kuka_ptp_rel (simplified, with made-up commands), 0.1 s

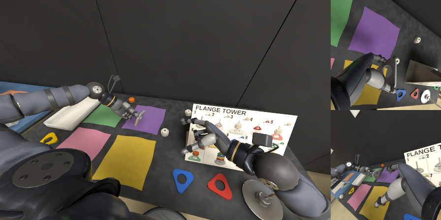R joints 45 32 -54 136 51 -48 89, 348 96 273, -34 86 -37, 92 39 5, 96, tips 15 -12 123, 24 105 124, 6 106 125, -10 40 66, -21 39 60. L joints 66 103 -77 115 120 -53 73, 403 366 178, 7 -91 -42, -50 -39 77, 88, tips 15 4 125, 23 -98 126, 6 -98 126, -10 -43 56, -22 -42 51. Torso joints 688. Base. Head 30 42. Camera 123 42 586, 64 37 -67, 50 -87 0

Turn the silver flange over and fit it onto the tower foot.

R: PTP_REL {A1 -2.86, A2 -2.35, A3 -0.55, A4 -1.21, A5 -3.33, A6 1.86, A7 0.77}
L: PTP_REL {A1 0.20, A2 0.90, A3 -0.96, A4 0.79, A5 2.41, A6 0.93, A7 -1.18}
L: GRIP(73.2)
